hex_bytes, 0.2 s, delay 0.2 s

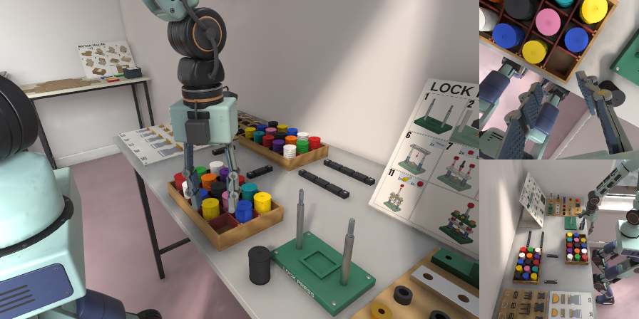R -63 298 460, 0 100 0, 98 0 -20, 56. Base. Camera 1184, -2 43 90, 100 5 0

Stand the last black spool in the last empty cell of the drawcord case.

6E99C182D80080080098B800800800
